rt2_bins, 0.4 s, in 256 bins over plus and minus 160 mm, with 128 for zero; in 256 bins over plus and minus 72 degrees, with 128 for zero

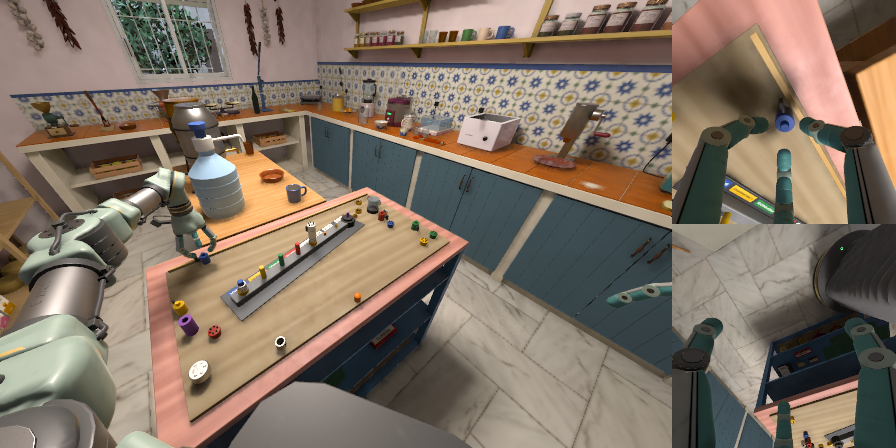R 396 -381 268, 0 0 -100, 0 100 0, 142, tips 0 -82 147, 71 41 147, -71 41 147. L 492 639 76, 0 0 -100, 57 82 0, 41, tips 0 29 147, 25 -14 147, -25 -14 147. Base. Head 19 36. Camera 108 29 588, 76 26 -59, 32 -95 0

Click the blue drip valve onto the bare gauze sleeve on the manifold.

0 128 128 128 128 128 128 0 128 128 128 128 128 128 128 128 128 128 128 103 128 128 128 201 128 124 128 124 130 128 132 131 128 128 128 128 128 128
